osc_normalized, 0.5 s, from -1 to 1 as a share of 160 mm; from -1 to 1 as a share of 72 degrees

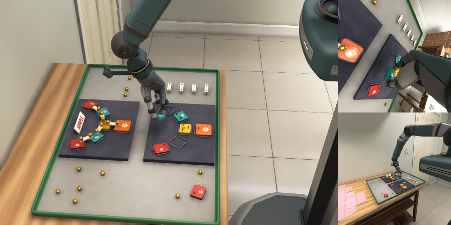R 522 74 89, -25 55 -80, -41 -81 -42, 21, tips 15 22 125, 15 72 125, 7 44 67. Base. Camera 392 1045 945, 8 -75 -66, -100 -10 -1

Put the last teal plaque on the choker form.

[-0.315, 0.236, -0.232, -0.327, 0.169, -0.263, 0.88, 0.000, 0.000, 0.000, 0.000, 0.000, 0.000, 0.000, 0.000, 0.000, 0.000, 0.000, 0.000]
